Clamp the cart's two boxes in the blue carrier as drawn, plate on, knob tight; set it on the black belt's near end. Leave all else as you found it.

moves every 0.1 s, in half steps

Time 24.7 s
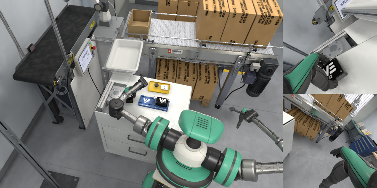C551 R663809444500600500548500588096t515488623i521606624m504606625r487607622l472604602e680748343 L479851527500600500600500491055t516489625i521419626m504419625r488419621l472420609e463788451

L502442500t498491499i500506499m500503500
L502416500500502500500t499489499
L504404499500506500500t499486499i500507499m500504499
L513420497500520500500t500484498i500508499l499500500
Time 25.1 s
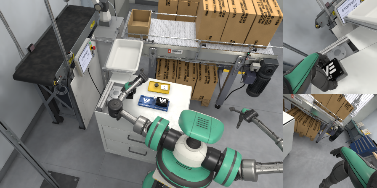C551 R663809444500600500548500588096t515488623i521606624m504606625r487607622l472604602e680748343 L480835527500600500599500489056t515490624i521419625m504419625r487419622l473419609e462787450

L524450495500536500500t500483498
L532476493500550500500e485512474
L537490492500556500500t500484499e484518470
L539496490500556500500e484518470
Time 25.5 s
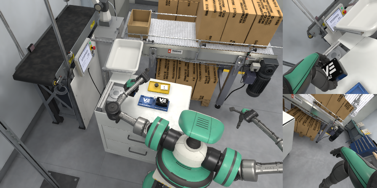C551 R663809444500600499548501588096t515488623i521606624m504606625r487607622l472604602e680748343 L486829525500600500591500458055t515489624i521419625m504419625r487419622l472419609e459789445

L539494492500556500500e489518469
L537494492498558500500
L537496492498558498500
L537498490500556498500
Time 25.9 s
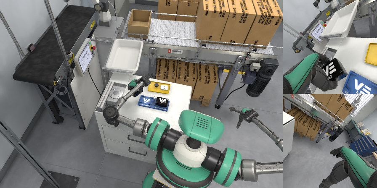C551 R663809444500600500548500588096t515488623i521606624m504606625r487607622l472604602e680748343 L494828524500600500566500425055t515489625i521419625m504419625r487419622l472419609e456792440

L537496492500556498500
L537496492500556500500
L537496492500558500500
L537496490500558498500e496516481
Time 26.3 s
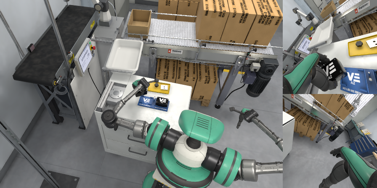C551 R663809444500600500548500588096t515488623i521606624m504606625r487607622l472604602e680748343 L501827522499600500530500404055t515489625i521419625m504419625r487419622l472419609e454794434

L537494490500556498500e496516483
L535494491500552498500e498510489
L530498492500548498500e498504491
L526502495500540498500e499502496
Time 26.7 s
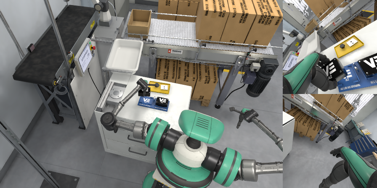C551 R663809444500600500548500588096t515488623i521606624m504606625r487607622l472604602e680748343 L509826520500600501491501400055t515489625i521419625m504419625r487419622l472419609e453796432

L519508496498532500500e500506498
L513514499500520500500e500506498
L505520497e497498493
L501520496e499502496
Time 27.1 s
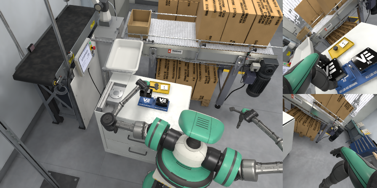C551 R663809444500600499548501588096t515488623i521606624m504606625r487607622l472604602e680748343 L512830520500600500476500403055t515489625i521419625m504419625r487419622l472419609e453797431

L502504500500500498500
hold
L498500500
hold
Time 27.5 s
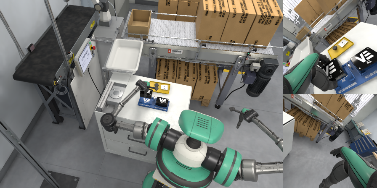C551 R663809444500600500548500588096t515488623i521606624m504606625r487607622l472604602e680748343 L512830520500600500476501403055t515489625i521419625m504419625r487419622l472419609e453797431

hold
hold
L502518500500502500500
L504538501500504500500
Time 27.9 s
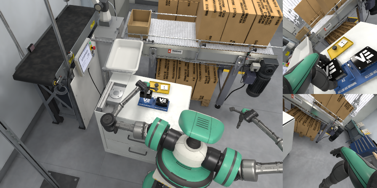C551 R663809444500600500548500588096t515488623i521606624m504606625r487607622l472604602e680748343 L512833520500600500475500403055t515489625i521419625m504419625r487419622l472419609e453797430

L502550500
L500550500
L500540498
L500526498500500500500
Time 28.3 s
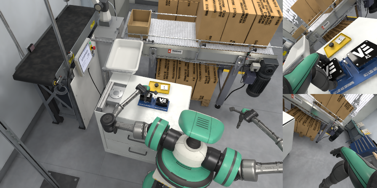C551 R663809444500600500548500588096t515488623i521606624m504606625r487607622l472604602e680748343 L512842520500600500474500403055t515489625i521419625m504419625r487419622l472419609e453797430

L500518498
L500516500t499483498i500509499m501505499
L500514500
L500516500
